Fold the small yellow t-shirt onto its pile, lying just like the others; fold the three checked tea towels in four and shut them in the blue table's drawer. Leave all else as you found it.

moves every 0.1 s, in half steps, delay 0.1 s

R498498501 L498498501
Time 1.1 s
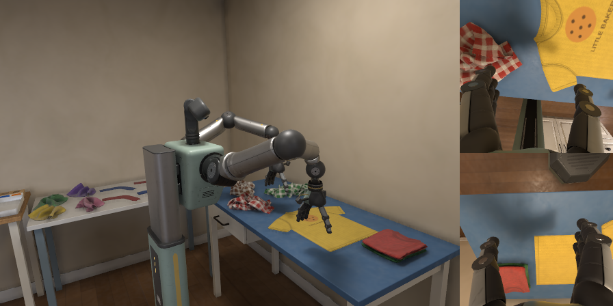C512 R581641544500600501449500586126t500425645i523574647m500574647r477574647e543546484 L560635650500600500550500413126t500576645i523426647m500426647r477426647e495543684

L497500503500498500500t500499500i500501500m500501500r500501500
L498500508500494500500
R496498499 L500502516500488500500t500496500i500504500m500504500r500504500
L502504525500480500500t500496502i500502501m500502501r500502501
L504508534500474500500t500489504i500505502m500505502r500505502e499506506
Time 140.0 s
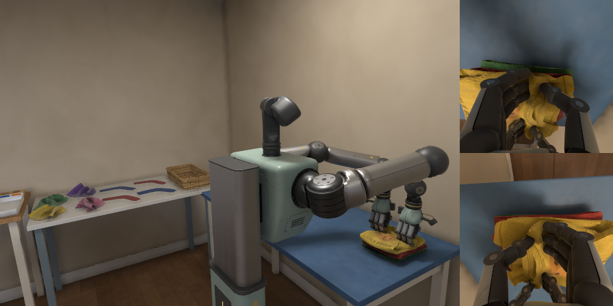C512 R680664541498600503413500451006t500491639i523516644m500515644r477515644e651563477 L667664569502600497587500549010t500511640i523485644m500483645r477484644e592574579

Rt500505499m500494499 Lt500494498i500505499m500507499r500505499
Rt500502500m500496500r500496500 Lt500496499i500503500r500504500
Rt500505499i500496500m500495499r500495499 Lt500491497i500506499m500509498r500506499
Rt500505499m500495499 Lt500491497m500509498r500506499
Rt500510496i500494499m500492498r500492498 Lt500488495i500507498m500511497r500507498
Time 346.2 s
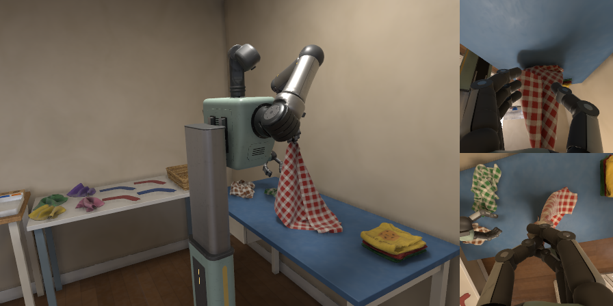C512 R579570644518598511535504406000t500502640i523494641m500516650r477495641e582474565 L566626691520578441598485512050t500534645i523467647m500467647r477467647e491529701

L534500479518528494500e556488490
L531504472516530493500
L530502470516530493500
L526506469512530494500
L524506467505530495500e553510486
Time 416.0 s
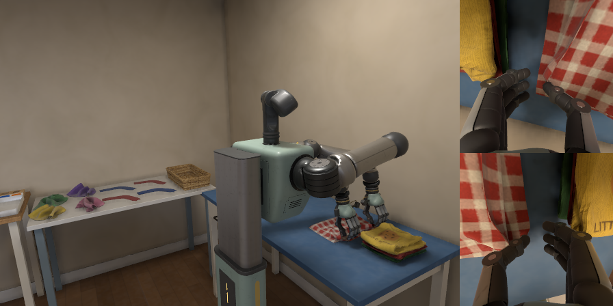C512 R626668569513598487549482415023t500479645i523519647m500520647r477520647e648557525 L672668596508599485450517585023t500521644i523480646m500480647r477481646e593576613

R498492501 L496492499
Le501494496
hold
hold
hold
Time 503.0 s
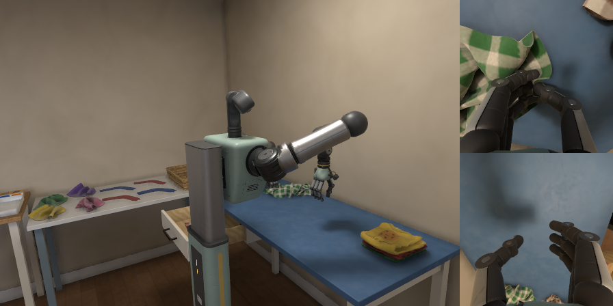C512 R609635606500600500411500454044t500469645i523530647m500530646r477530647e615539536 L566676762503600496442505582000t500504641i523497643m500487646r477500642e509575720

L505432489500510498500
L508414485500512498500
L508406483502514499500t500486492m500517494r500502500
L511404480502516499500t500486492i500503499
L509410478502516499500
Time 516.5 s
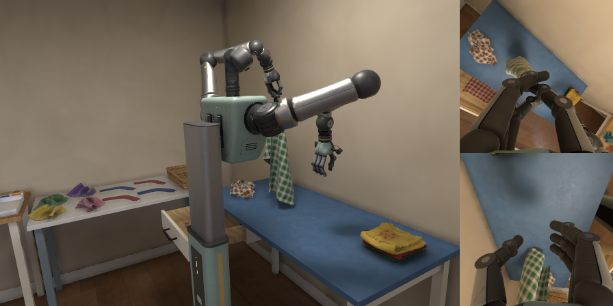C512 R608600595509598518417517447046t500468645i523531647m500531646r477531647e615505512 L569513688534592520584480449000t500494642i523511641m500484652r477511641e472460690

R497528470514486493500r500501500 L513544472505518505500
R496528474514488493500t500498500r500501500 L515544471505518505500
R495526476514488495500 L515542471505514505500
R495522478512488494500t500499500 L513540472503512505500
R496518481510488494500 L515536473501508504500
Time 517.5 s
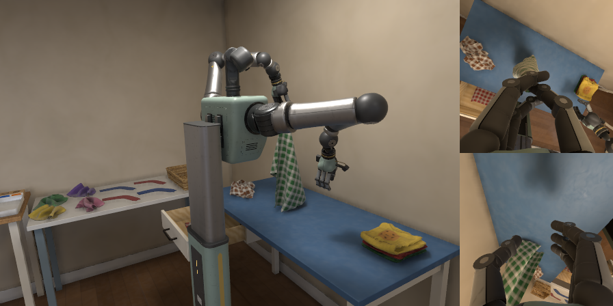C512 R608610585513592537430534438049t500466645i523533647m500533646r477533647e608521489 L577531676532593518574488434000t500495642i523511641m500484652r477511641e483461691

L496498501
hold
R498500501 L496498499
hold
hold
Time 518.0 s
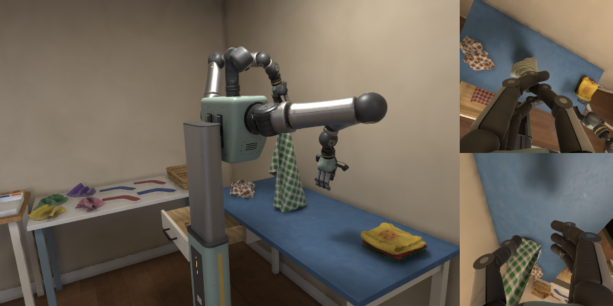C512 R608611586513592536430534438049t500466645i523533647m500533646r477533647e608521490 L576531677532593518574488434000t500495642i523511641m500484652r477511641e483461691

hold
R497504495505494497500 L505512489500500502500
R496512489507490496500 L516528477499502504500e543506502
R495516485507490496500 L522534468499504504500e553514508
R497514485508490494500 L524532469500504502500e551514504
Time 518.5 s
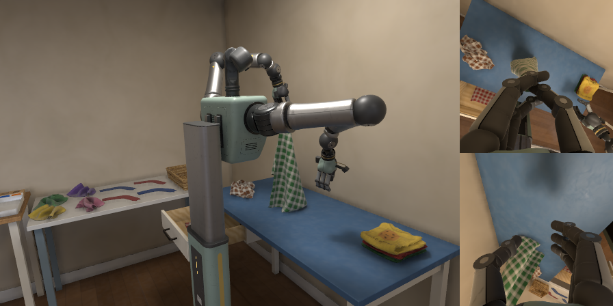C512 R608612585513591540434538436049t500466645i523533647m500533646r477533647e604524484 L579535674530594517573489433000t500495642i523511641m500484652r477511641e489462691

R497512487508490494500e468532460 L523532473500504502500
R495510486508490494500 L521532472500504502500
R495512486507490496500 L521532470500504502500
R496512489508490494500 L521532470500504502500
R496512489508490494500 L521532472500502502500
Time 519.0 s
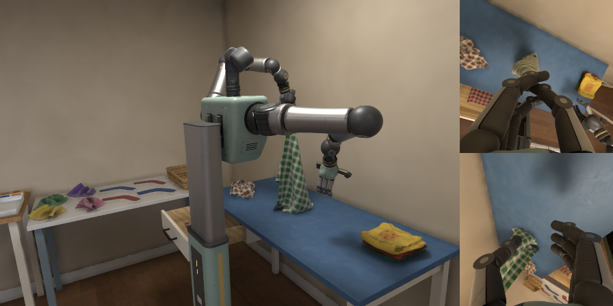C512 R608616581513587547442546433049t500466645i523533647m500533646r477533647e596531474 L586544665528595516571491430000t500495642i523511641m500484652r477511641e501464689

R495512486508490494500 L521530472500502502500
R495512486508488494500 L521530472500502502500
R495512486508488494500 L521532472500502502500
R493514486508488494500 L521534472498500501500
R495514486508490494500 L521532472498500501500
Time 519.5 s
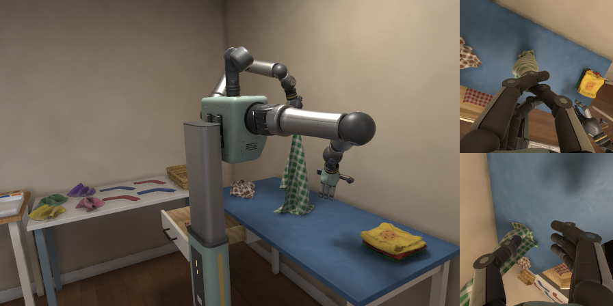C512 R608620577513583555452554431049t500466645i523533647m500533646r477533647e587534467 L593553657526595516570492429000t500495642i523511641m500484652r477511641e513466685

R495512486508490494500 L521532472498500501500
R495512486508488492500 L521532472500500502500
R493514486508488492500 L521530470500500502500
R494512488508490494500e482496490 L521528470e541512473
R492510490508488494500e487494493 L523524471498500501500e538510470
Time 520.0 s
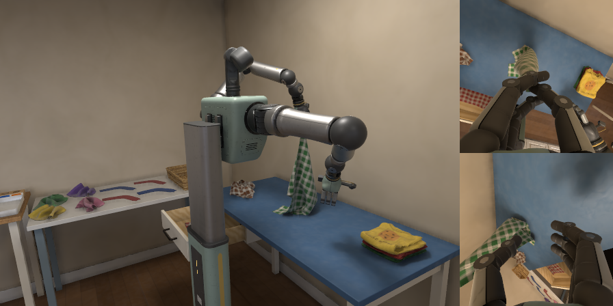C512 R607624574512578562463562430049t500466645i523533647m500533646r477533647e579535462 L600562649524596514570493429000t500496642i523511641m500484652r477511641e524470679

R492510492508488494500e489496493 L524522469
R491508494506492493500e491498494 L524518467
R491508496504494493500 L526514467
R489508495504494493500 L527512465
R489506495504494493500 L527510463
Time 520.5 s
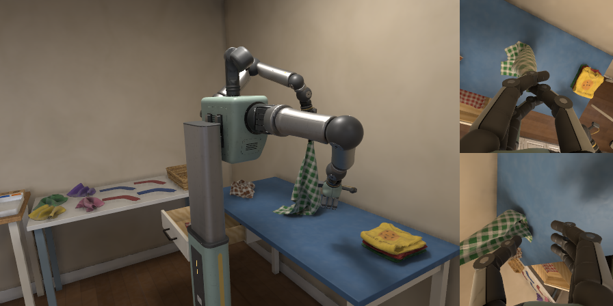C512 R605627572512573567473567431049t500466645i523533647m500533646r477533647e577535461 L608568640523596513571493430000t500495642i523511641m500484652r477511641e533473671

R491504496503494495500 L522508466
R492504498503494495500 L519506472500500500500
R492502500 L515502481
R494502501502498499500 L509500490
R496500501
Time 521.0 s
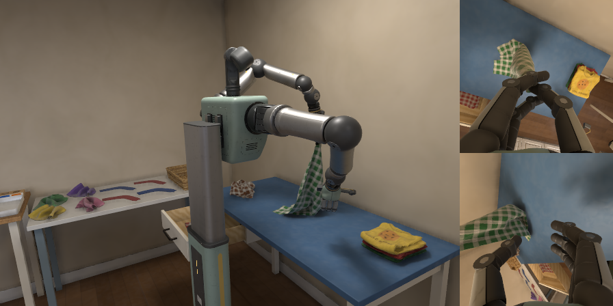C512 R604628571512571570479570432049t500466645i523533647m500533646r477533647e575535460 L614570632522597513571493430000t500495642i523511641m500484652r477511641e539475664

hold
L496498501
hold
hold
hold
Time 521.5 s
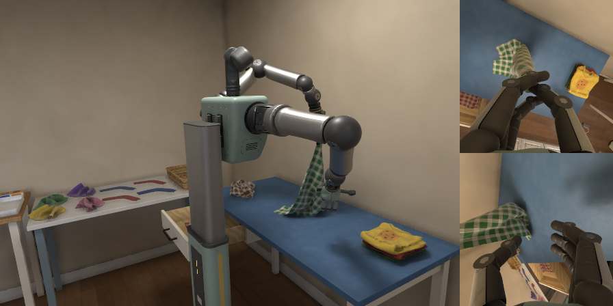C512 R604628571511570570480571432049t500466645i523533647m500533646r477533647e575535460 L614570632523596513571493430000t500494642i523511641m500484652r477511641e539475664

hold
hold
hold
hold
hold
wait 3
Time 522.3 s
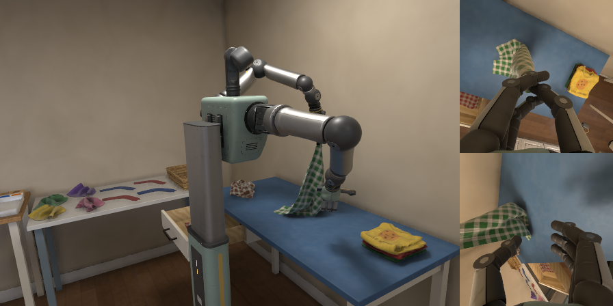C512 R604628571511570570480571432049t500466645i523533647m500533646r477533647e575535460 L614570632523596513571493430000t500495642i523511641m500484652r477511641e539475664

hold
R498498500500502502500 L497490503
R501498496499504506500 L499478506502502499500
R506496493497508512500 L502460511503502495500
R511496490496510518500 L503442515504502493500
R513498489497514522500 L508428518506502493500
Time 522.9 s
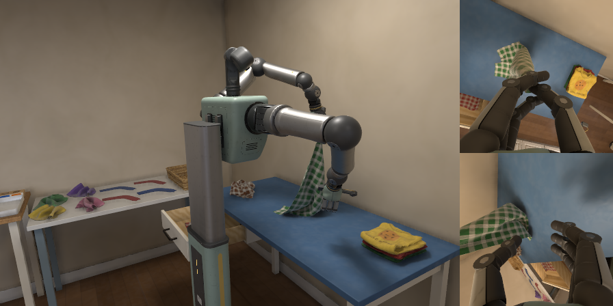C512 R606628569509573568470567432049t500466645i523533647m500533646r477533647e575534460 L615562634526595515570492429000t500495642i523511641m500484652r477511641e536472664

R513498489496516524500 L512422519508504492500
R513498487496516526500 L516422518509504490500
R513498489496516528500 L517424516507504489500
R512498491496516528500 L519426517506504491500
R510498492494514527500 L521428515506504491500
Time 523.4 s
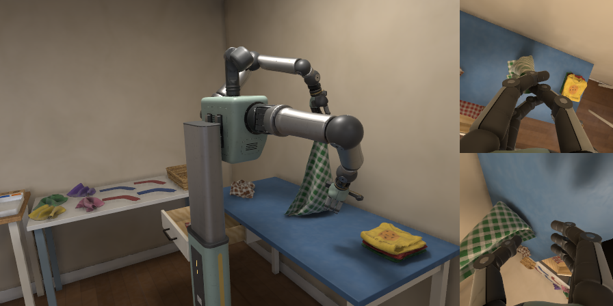C512 R609628566500576565445555437049t500466645i523533647m500533646r477533647e578534462 L621542639534592520566492426000t500495642i523511641m500484652r477511641e529465660

R512498493493514529500 L523430514508504492500
R510500494493514531500 L526432512508504492500
R510502494492514533500 L529432507508504492500t500486489
R510504494492514533500 L534434506508502492500
R510504494493516531500 L536438504506502491500
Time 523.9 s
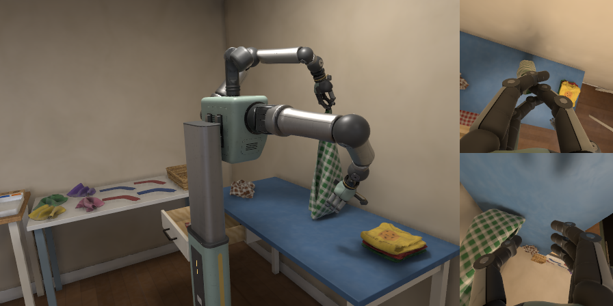C512 R613629564486578561424531442049t500466645i523533647m500533646r477533647e585534466 L629524642541588525563492423000t500496642i523511641m500484651r477511641e528462651

R507504496493514531500 L536440502506504491500
R505504497493512529500 L534446502506504491500
R504504499495510523500 L529454501506504493500
R502502499494508515500 L520466501505502495500
R500500500496506509500 L510480500503500497500
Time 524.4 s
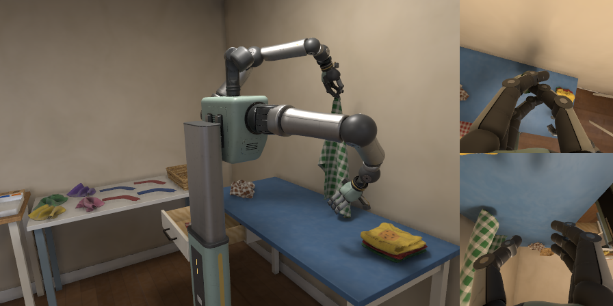C512 R615630563473577558414508450049t500466645i523533647m500533646r477533647e591535470 L639511642547584528560493421000t500495642i523511641m500484651r477511641e531463641

hold
L496496501500500498500
hold
hold
hold
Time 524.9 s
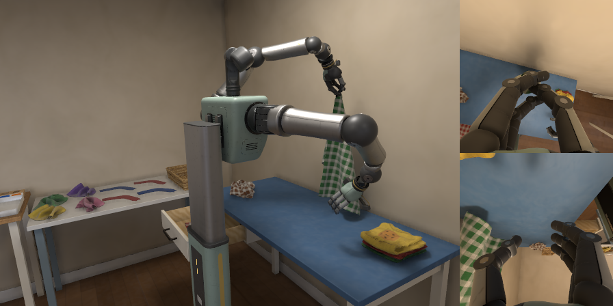C512 R615630563473577558413506451049t500466645i523533647m500533646r477533647e592535471 L640510642548583529560492421000t500496642i523511641m500484651r477511641e531463640

R498500500
L495500503
hold
L493500503
hold
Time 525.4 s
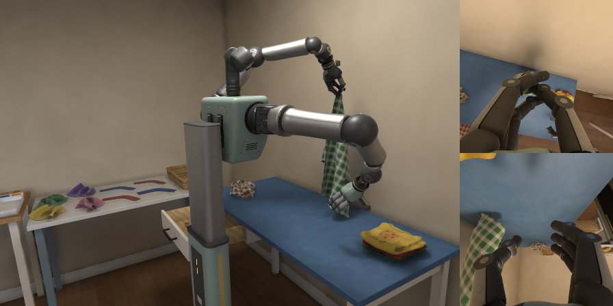C512 R615631563473577558413506451049t500466645i523533647m500533646r477533647e592535471 L640510642548583529560492421000t500495642i523511641m500484651r477511641e531463641

hold
hold
hold
L496498501
hold
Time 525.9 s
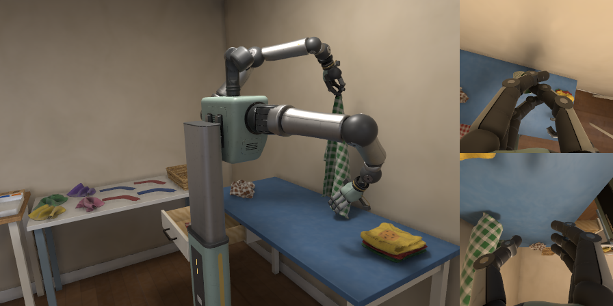C512 R615631563473577558413506451049t500466645i523533647m500533646r477533647e592535471 L640510642548583529560492421000t500496642i523511641m500484651r477511641e531463641

hold
hold
hold
hold
hold
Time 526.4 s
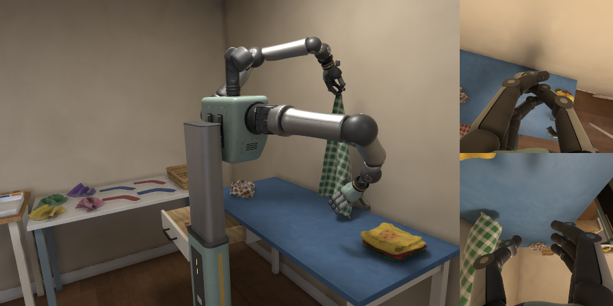C512 R615631563473577558413506451049t500466645i523533647m500533646r477533647e592535471 L640510642548583529560492421000t500495642i523511641m500484651r477511641e531463641

hold
hold
hold
hold
hold
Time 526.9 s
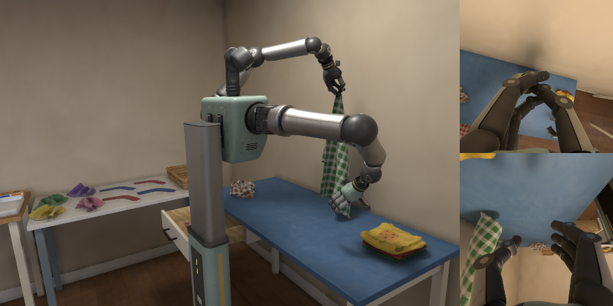C512 R615631563473577558413506451049t500466645i523533647m500533646r477533647e592535471 L640510642548583529560492421000t500496642i523511641m500484651r477511641e531463641

hold
hold
hold
hold
hold
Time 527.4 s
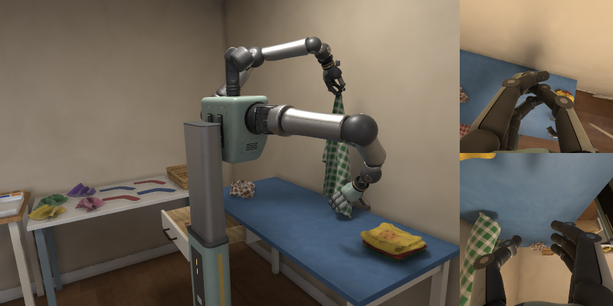C512 R615631563473577558413506451049t500466645i523533647m500533646r477533647e592535471 L640510642548583529560492421000t500495642i523511641m500484651r477511641e531463641

hold
hold
hold
hold
hold
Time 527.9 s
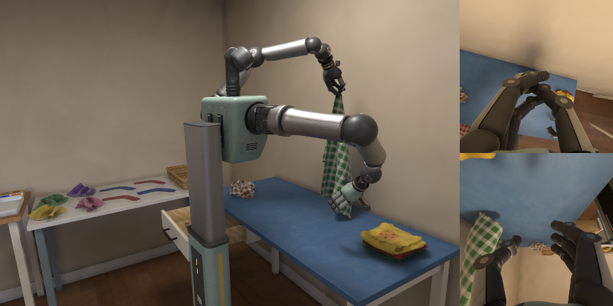C512 R615631563473577558413506451049t500466645i523533647m500533646r477533647e592535471 L640510642548583529560492421000t500496642i523511641m500484651r477511641e531463641

hold
hold
hold
hold
hold
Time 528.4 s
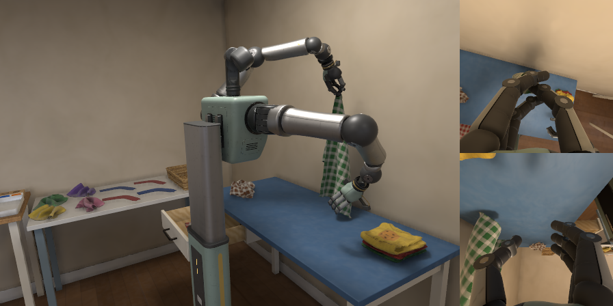C512 R615631563473577558413506451049t500466645i523533647m500533646r477533647e592535471 L640510642548583529560492421000t500495642i523511641m500484651r477511641e531463641

hold
hold
hold
hold
hold
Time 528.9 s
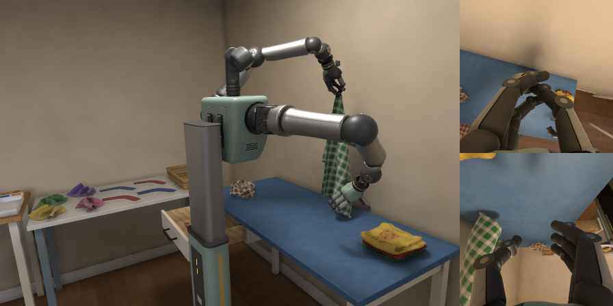C512 R615631563473577558413506451049t500466645i523533647m500533646r477533647e592535471 L640510642548583529560492421000t500496642i523511641m500484651r477511641e531463641

hold
hold
hold
hold
hold
hold
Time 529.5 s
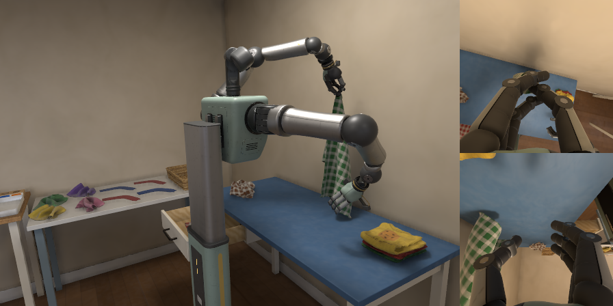C512 R615631563473577558413506451049t500466645i523533647m500533646r477533647e592535471 L640510642548583529560492421000t500495642i523511641m500484651r477511641e531463641

hold
hold
R495498503 L494504501
R495498505 L492510500500500502500
R492498508 L487520501497500503500
R491498512 L483530502497500503500
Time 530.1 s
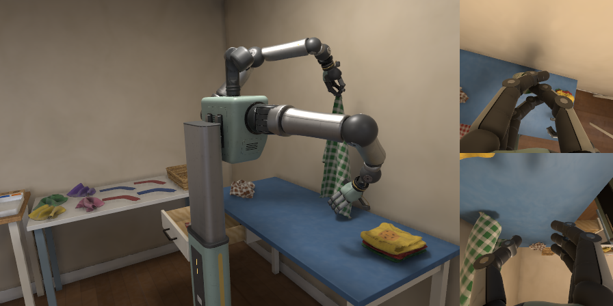C512 R615631563473577558413506451049t500466645i523533647m500533646r477533647e592535471 L640512641547583528560493421000t500496642i523511641m500484651r477511641e531463642

R488498516 L477538501497500505500
R488496518 L473544500497500505500
R488498516 L471542499497500505500e497500520
R489498514502500500500 L469540499497502505500e496500518
R489498510 L467536499497502505500e495500521
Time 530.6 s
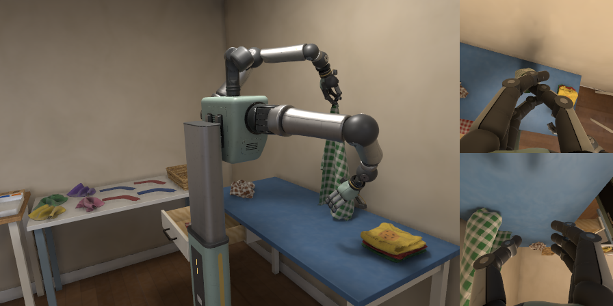C512 R612631567473577558413506451049t500466645i523533647m500533646r477533647e593535472 L634523641543586526561493421000t500495642i523511641m500484651r477511641e530462649

R490498508 L464536498497502505500
R488498507502500500500 L461532499497500505500
R488498507 L459532501497500505500
R490498508 L457532498499502506500
R490498508 L455530498499502506500
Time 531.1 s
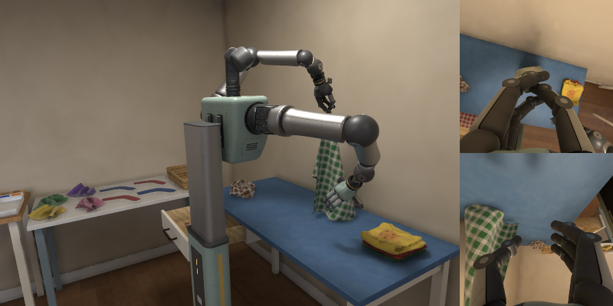C512 R610631569472576559413506451049t500466645i523533647m500533646r477533647e593536472 L625533641540589523560494420000t500496642i523511641m500484651r477511641e527462657

R488498506502500500500 L453530497497502505500
R488498506 L453528497497500505500
R488498506 L455528500499500506500
R488498507502500500500 L455530500499502506500
R488498507 L455530500497502505500
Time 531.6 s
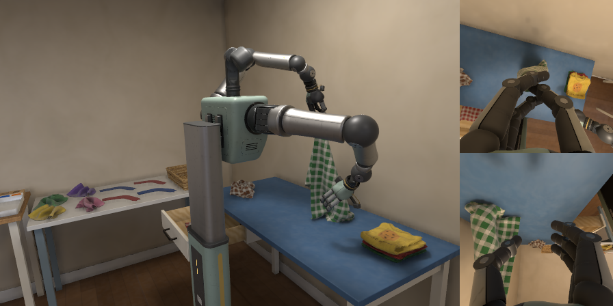C512 R608631571472575560413506451049t500466645i523533647m500533646r477533647e593536472 L614541640535591521559496420000t500495642i523511641m500484651r477511641e523462664

R488498509 L455528500497502505500
R488500509500500502500 L455530500496500507500
R488500509 L455530500496500507500
R488502509501498502500 L457532498496502507500
R487502511 L457532498496502507500
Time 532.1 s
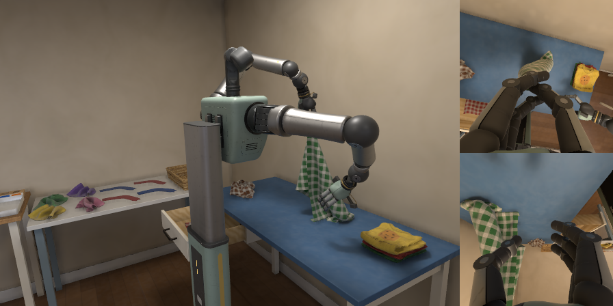C512 R605631573471574560413505451049t500466645i523533647m500533646r477533647e594536473 L602550640530594518559496419000t500496642i523511641m500484651r477511641e521463671

R487504511 L457532500496502507500
R487504513501500502500 L456530502496502507500
R485504513 L456530502496502509500
R485504513 L457528500496502509500
R485502513500500502500 L455528500496502507500e494506515
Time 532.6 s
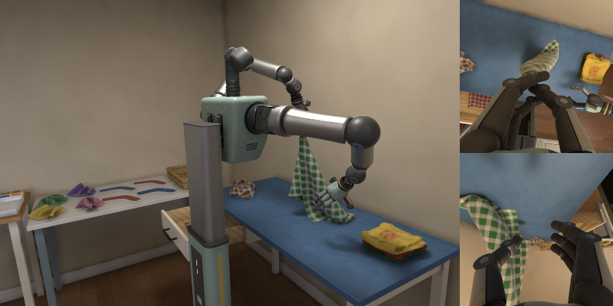C512 R602632576469573561413504451049t500466645i523533647m500533646r477533647e596537475 L592559640524596514557498418000t500495642i523511641m500484651r477511641e520466677

R485502513 L455526500496502507500
R485500513501498502500 L453522499496500507500
R484500515 L453520499496502507500
R484500515 L451518499496502507500
R482500514500500502500 L451516499496502509500
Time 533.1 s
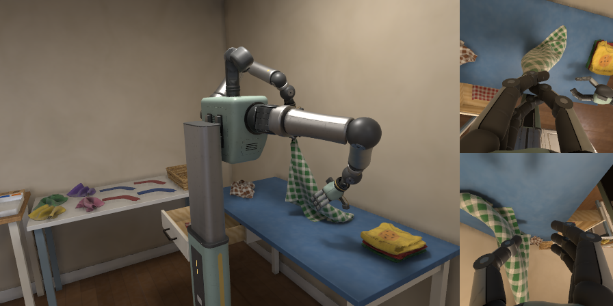C512 R599633580467572561413503450049t500466645i523533647m500533646r477533647e598538477 L580566639517598510556499417000t500496642i523511641m500484651r477511641e517467682

R480498516 L449514498493504511500
R480498516501498502500 L449512498494504509500
R482498514 L453512499496502509500
R485498513500500502500 L459510499496502507500
R488498509500500502500 L470504497497502505500
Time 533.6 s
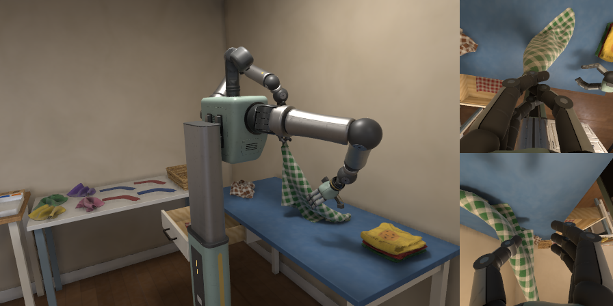C512 R595633584465571561414501449049t500466645i523533647m500533646r477533647e600540479 L568570638509599506554500416000t500495642i523511641m500484651r477511641e514469688

R490498506 L480502499
L490500500
hold
hold
L496498501
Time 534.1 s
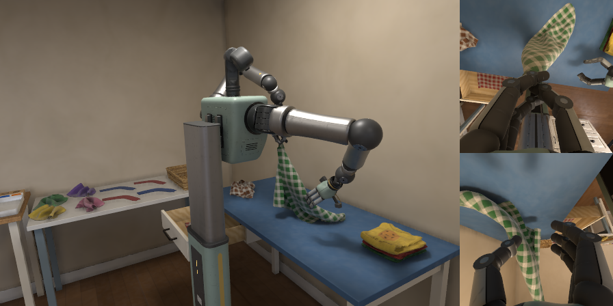C512 R593633585464571561414500449049t500466645i523533647m500533646r477533647e600540479 L565570638508600505554500416000t500496642i523511641m500484651r477511641e514470689

hold
hold
hold
hold
hold
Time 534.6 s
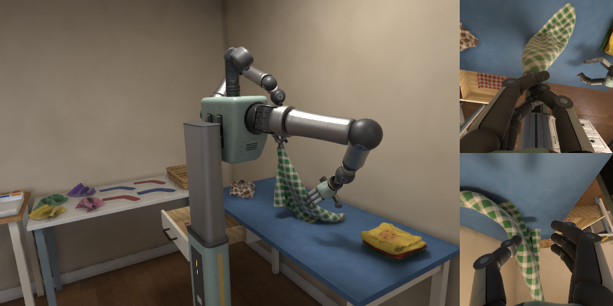C512 R593633585464571561414500449049t500466645i523533647m500533646r477533647e600540479 L564570638508600505554500416000t500494642i523511641m500484651r477511641e513470689

L496498501
Le499494496
hold
hold
hold
